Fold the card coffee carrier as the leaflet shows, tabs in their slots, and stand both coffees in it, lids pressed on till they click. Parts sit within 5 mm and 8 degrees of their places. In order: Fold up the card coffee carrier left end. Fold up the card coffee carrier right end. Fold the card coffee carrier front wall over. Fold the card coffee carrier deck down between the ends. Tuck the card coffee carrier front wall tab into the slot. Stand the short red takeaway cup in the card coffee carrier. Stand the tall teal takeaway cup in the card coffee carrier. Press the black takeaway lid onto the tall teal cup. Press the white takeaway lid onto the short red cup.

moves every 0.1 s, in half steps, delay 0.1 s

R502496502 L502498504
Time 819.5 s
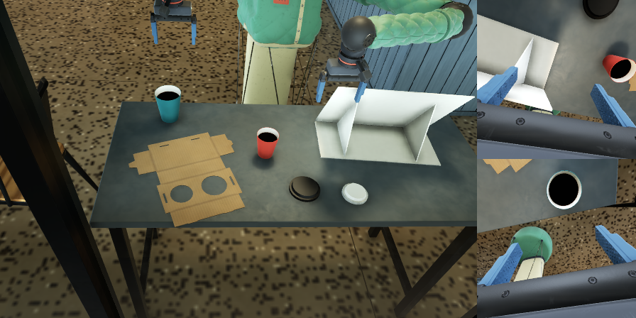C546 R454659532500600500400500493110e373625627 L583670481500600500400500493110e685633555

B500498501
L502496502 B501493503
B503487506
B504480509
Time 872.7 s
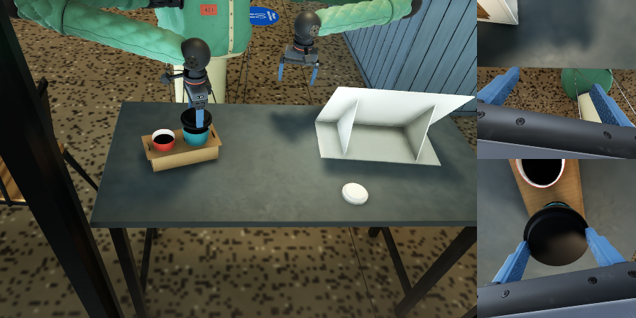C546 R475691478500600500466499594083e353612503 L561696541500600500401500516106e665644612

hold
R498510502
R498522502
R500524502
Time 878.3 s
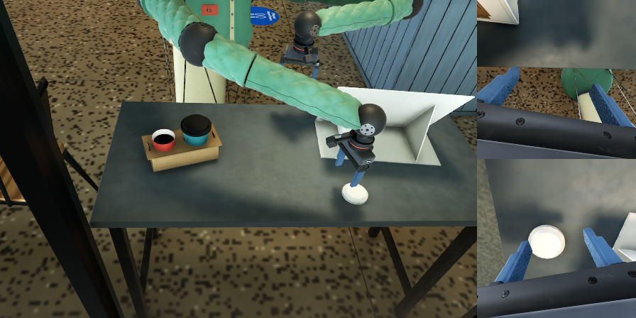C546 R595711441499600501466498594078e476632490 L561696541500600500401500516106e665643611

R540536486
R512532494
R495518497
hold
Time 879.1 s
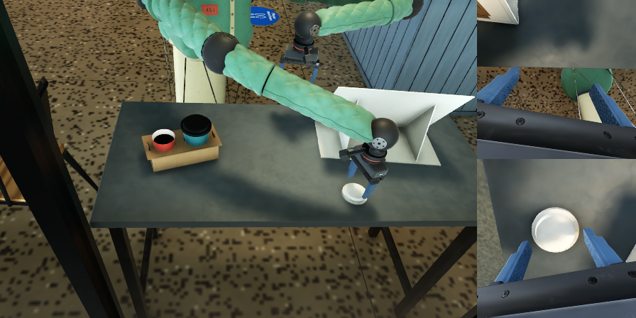C546 R603719438499600501466499594078e492642497 L561696542500600500401500516106e665643611

R498522500
R498522502
R495516503
R495506503498500500483
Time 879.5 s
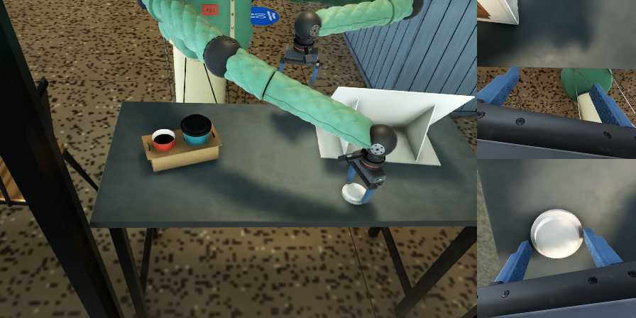C546 R603724437499600501466499594078e493645498 L561696541500600500401500516106e665643611

R495502503
hold
R498498502
hold
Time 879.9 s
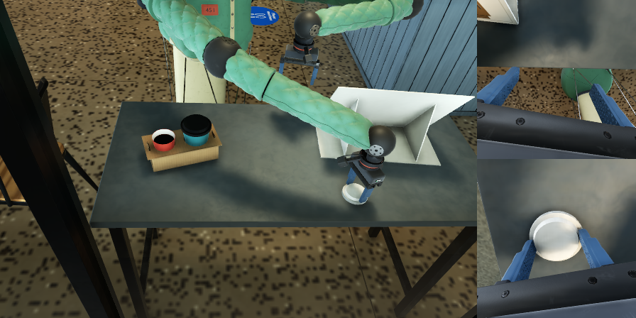C546 R603725437500600500466500594065e493646497 L561696541500600500401500516106e665643611

hold
R495498503500500500496
hold
hold
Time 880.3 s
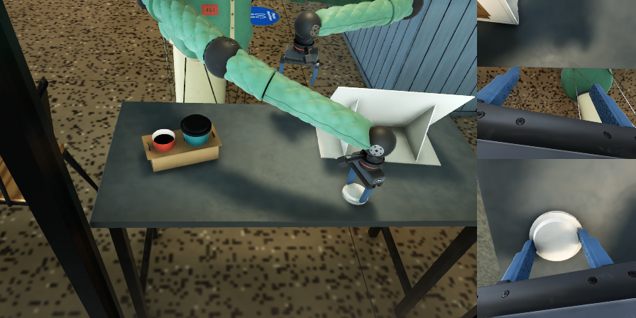C546 R603725437499600500466500594065e493646498 L561696541500600500401500516106e665643611

R495480503
R489462502
R464444504
R433438507
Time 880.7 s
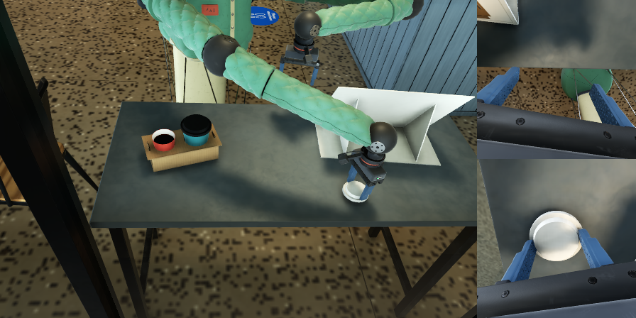C546 R602721437499600500466500594065e492644497 L561696541500600500401500516106e665643611

R405450505e410458461
R390468508
R381478508
R385482509
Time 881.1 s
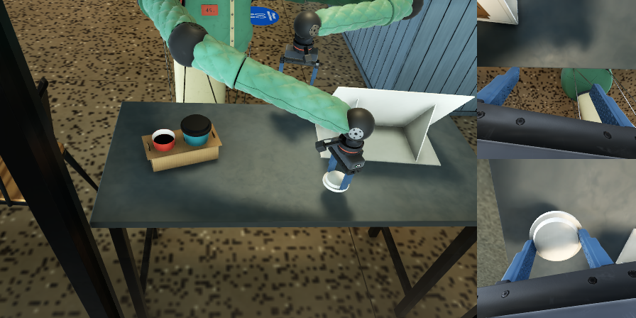C546 R582712439500600499466501594065e469632488 L561696541500600500401500516106e665643611

R383482509
R385480509
R383480509e403486486
R381480508e401482492
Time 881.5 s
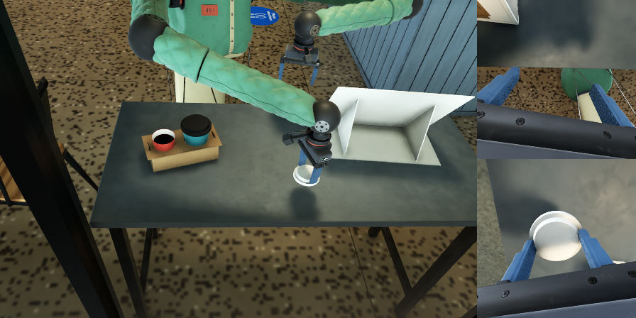C546 R559709440500600500466500594065e444625482 L561696541500600500401500516106e665644612

R381480508e402486496
R383482509e406494499
R384482507e403496503
R385480509e404496507
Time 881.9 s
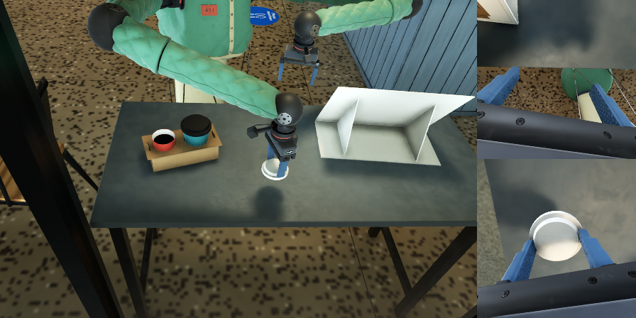C546 R535705442500600500466500594065e420619482 L561696541500600500401500516106e665644612

R381480508e403498511
R385482509e406500516
R381482508e403502519
R385482509e407504522
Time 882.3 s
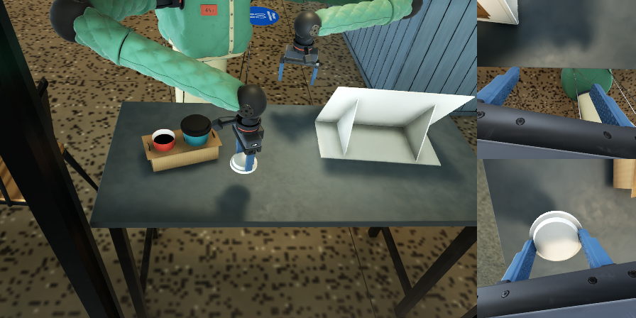C546 R511702443500600500466500594065e397616485 L561696541500600500401500516106e665644612

R383480509e408504526
R385480509e409504531
R388482508e411510533
R385482509e412508538
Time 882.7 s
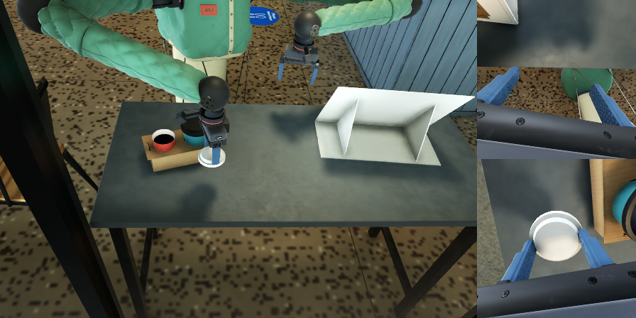C546 R486698445500600500466500594065e374616492 L561696541500600500401500516106e665644612

R389482518
R393480531
R408482555
R423484577e424514548
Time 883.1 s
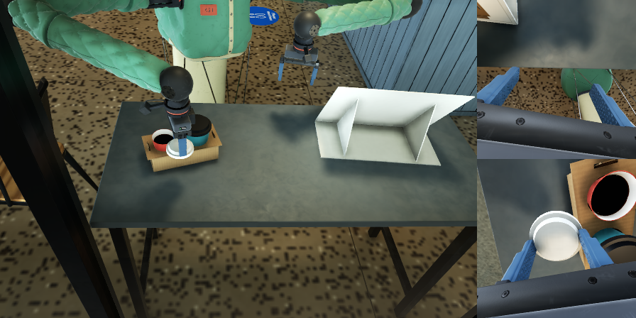C546 R463695450500600500466500594065e353617502 L561696541500600500401500516106e665644612

R436488592e432510548
R451494591e446510541
R471512565
R489526530
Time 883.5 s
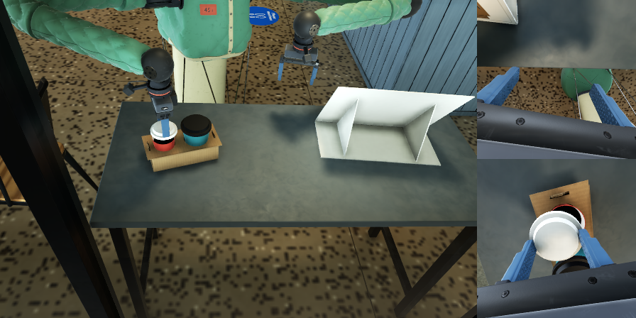C546 R451694467500600499466501594065e336620514 L561695541500600500401500516106e665644612

R500520508
hold
hold
hold
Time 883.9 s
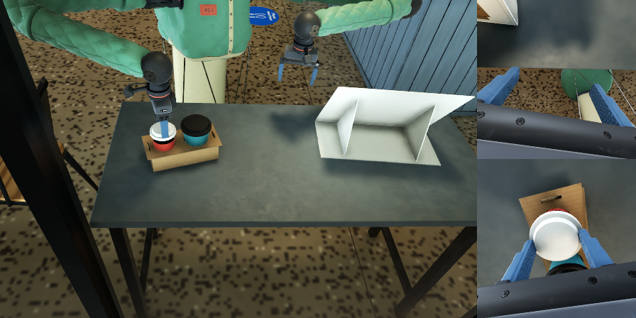C546 R450697469499600500466500594065e334622515 L561696541500600500401500516106e665644612

R499496504
hold
R502504502
R503516503
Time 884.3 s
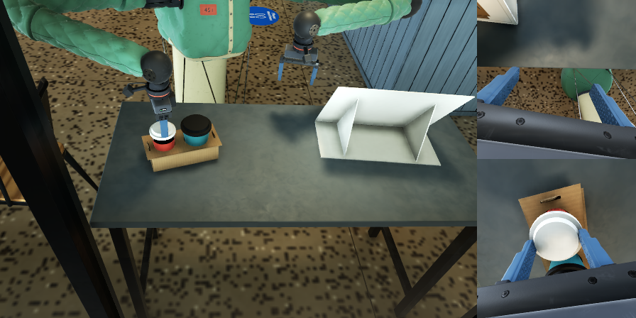C546 R450697469500600500466500594065e334622515 L561696541500600500401500516106e665644612

R503524505
R503522505
R502518502
R502516502
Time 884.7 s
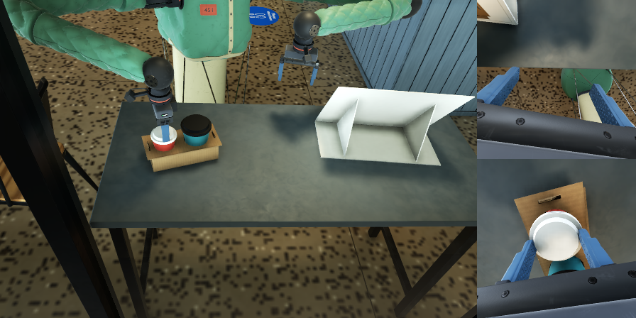C546 R450702469499600500466500594065e334624514 L561696541500600500401500516106e665644612

R502518502
R501520504
R502524502
hold
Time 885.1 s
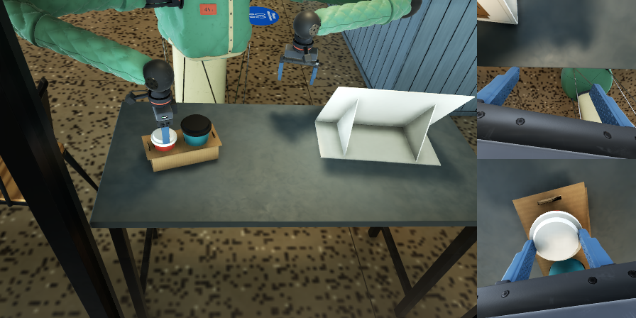C546 R450704469499600499466500594065e335625514 L561695542500600500401500516106e665644612

hold
hold
hold
hold
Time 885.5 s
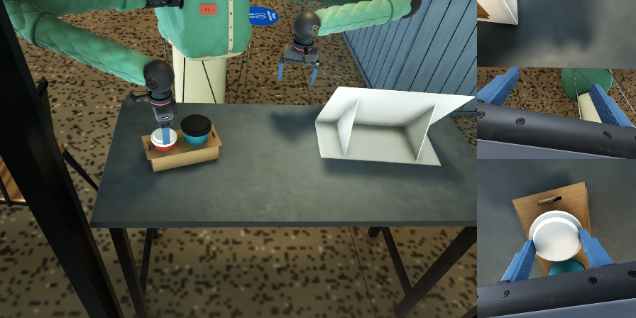C546 R450704469499600500466499594065e335625513 L561696541500600500401500516106e665644612

hold
R499508504e510498494
R499498504
R502490502
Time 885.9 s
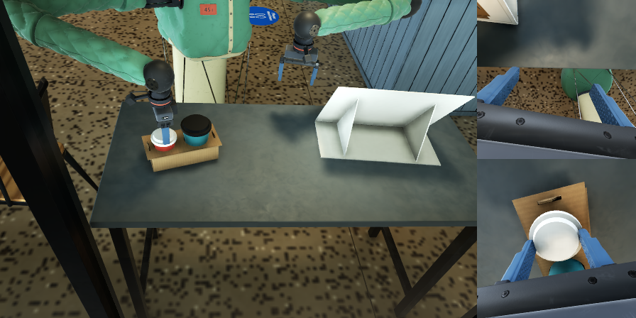C546 R450704469499600500466499594065e335624513 L561696541500600500401500516106e665644612

R502482502
R501482504
hold
hold
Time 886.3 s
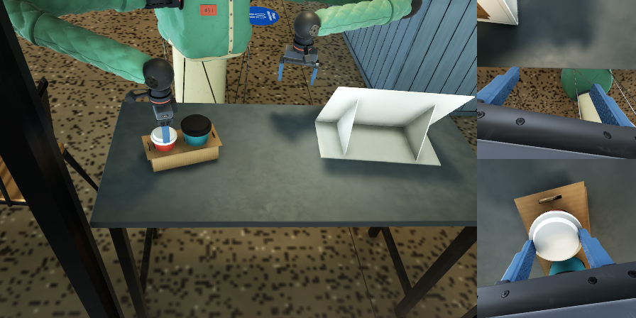C546 R451703469500600500466500594066e335624514 L561695541500600500401500516106e665644612

hold
hold
hold
hold
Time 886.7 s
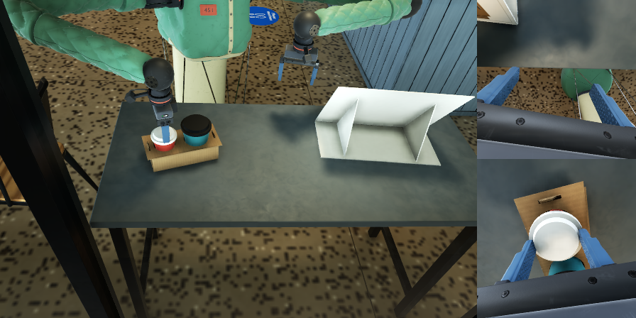C546 R451703469500600500466500594066e335624514 L561696541500600500401500516106e665644612

hold
hold
hold
hold
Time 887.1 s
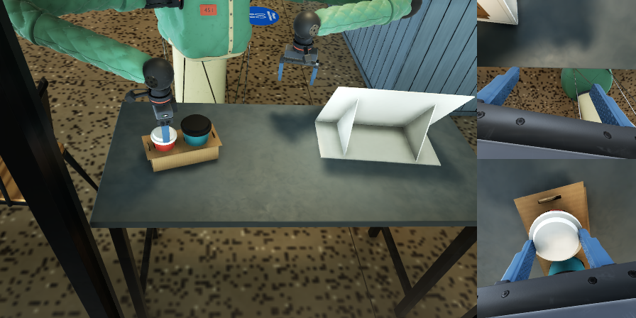C546 R450703469500600500466500594066e334624514 L561696541500600500401500516106e665644612

hold
hold
hold
hold
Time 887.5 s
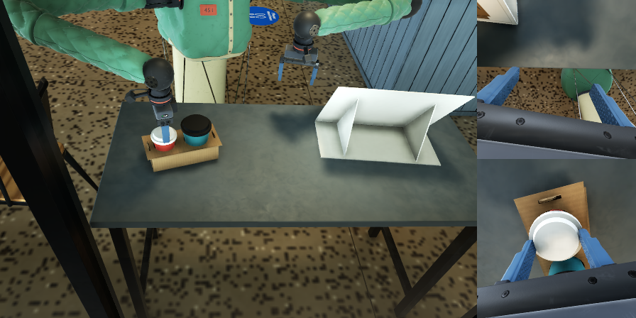C546 R450703469500600500466500594066e335624514 L561696541500600500401500516106e665644612

hold
R499490504
R499484504
R502480502
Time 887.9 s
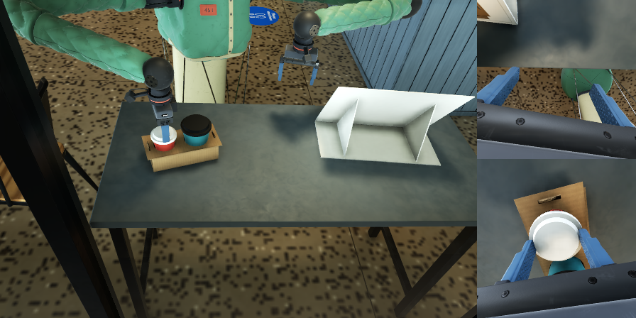C546 R450702469500600500466500594066e334624514 L561696541500600500401500516106e665644612

R502480502
hold
hold
hold
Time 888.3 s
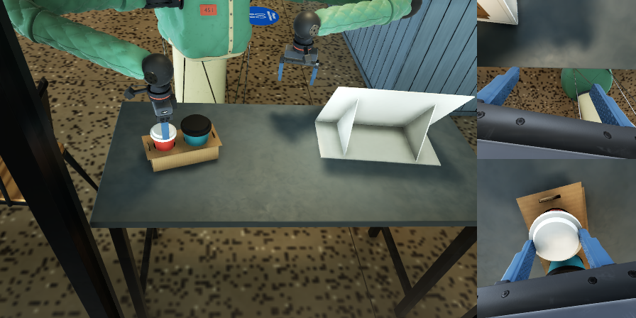C546 R450699469500600500466500594066e334623515 L561696541500600500401500516106e665644612

hold
hold
hold
hold
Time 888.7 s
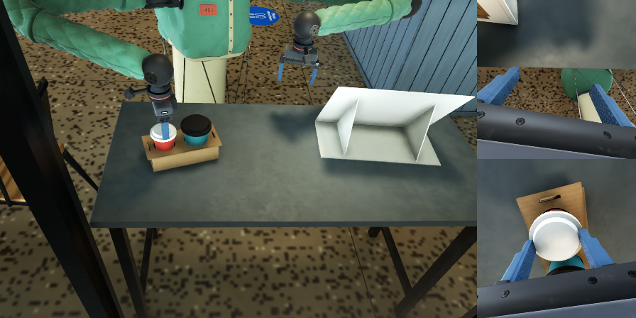C546 R450699469500600500466500594066e334623515 L561696541500600500401500516106e665644612

hold
hold
hold
hold
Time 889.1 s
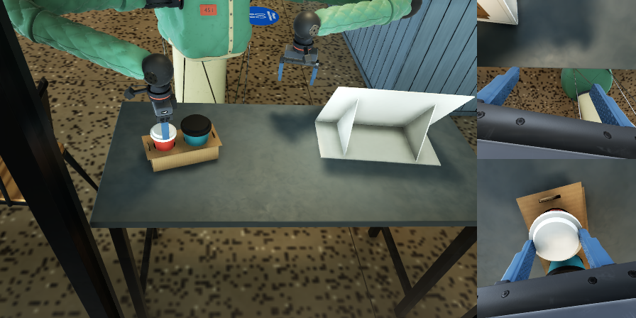C546 R450699469500600500466500594066e334623515 L561696541500600500401500516106e665644612

hold
hold
hold
R502508502
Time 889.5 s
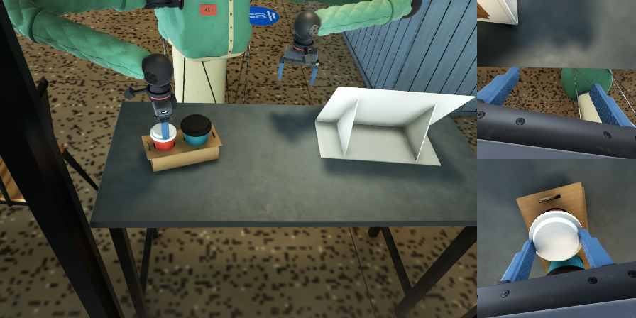C546 R450699469500600500466500594066e334623515 L561696541500600500401500516106e665644612

R502522502
R502524502
R500514502500500500515
R500504502
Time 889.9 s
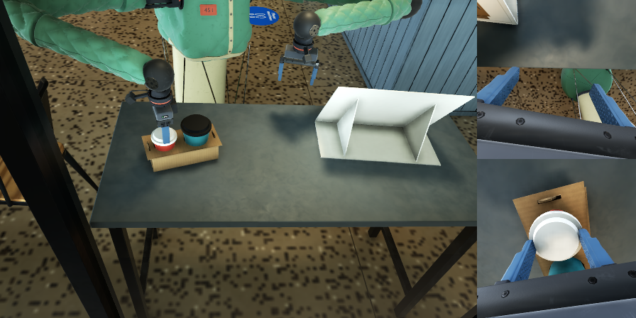C546 R451704469500600500466500594066e335625514 L561696541500600500401500516106e665644612

hold
hold
hold
R500486502e510490494
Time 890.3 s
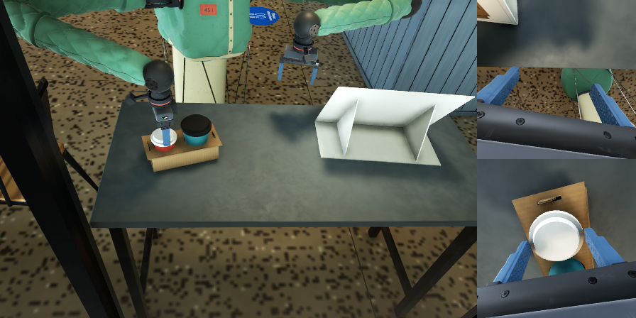C546 R450704469500600500466500594081e334625514 L561696541500600500401500516106e665644612

R497470503
R481448504
R460436505500500500525
R439432505
